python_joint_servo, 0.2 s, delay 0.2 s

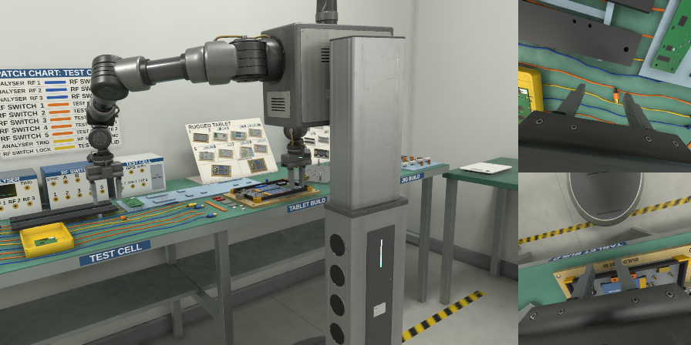R joints 82 -2 -120 123 -69 -23 -150, 295 -54 62, 0 0 -100, -6 100 0, 37. L joints 86 60 -116 69 -61 8 -74, 494 588 77, 0 0 -100, 7 -100 0, 68. Torso joints 813. Base. Camera -914 798 434, 85 -49 -21, -50 -86 -4
right.servo_j([1.427, -0.041, -2.087, 2.150, -1.212, -0.397, -2.620])
right.gripper.move(0.037)
left.servo_j([1.496, 1.042, -2.028, 1.208, -1.067, 0.138, -1.294])
left.gripper.move(0.068)
torso.move(0.813)
base.move(0.000, 0.000, 0.000)

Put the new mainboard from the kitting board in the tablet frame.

right.servo_j([1.426, -0.041, -2.087, 2.149, -1.211, -0.398, -2.621])
left.servo_j([1.477, 0.833, -1.995, 1.101, -1.100, 0.154, -1.193])
base.move(0.000, 0.000, 0.001)
